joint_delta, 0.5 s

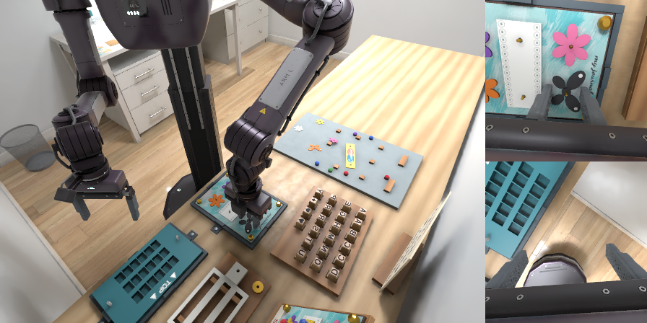R joints 13 -1 -16 95 -19 -99 35, 519 -104 110, 17 -6 -98, -1 -100 6, 110. L joints 73 40 -105 81 -62 -9 91, 490 228 24, 0 0 -100, 63 78 0, 38. Torso joints 838. Base. Camera 876 243 646, -69 -4 -72, 0 100 -5

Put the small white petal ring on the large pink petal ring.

R499500500501500500500500 L523536514559467496515500 B500500500
